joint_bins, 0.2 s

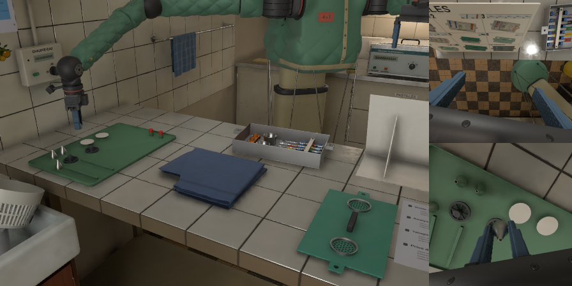R joints 86 104 -110 70 -81 67 57, 333 -1087 102, 0 -1 -100, -100 6 0, 25. L joints 93 32 -82 114 -84 98 -151, 656 4 398, 0 0 -100, -81 -59 0, 110. Torso joints 858. Base. Camera 1707 -850 589, -90 18 -40, 20 98 0

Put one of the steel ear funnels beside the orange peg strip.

126 139 136 161 115 131 137 0 128 128 128 128 128 128 128 255 128 128 128 128
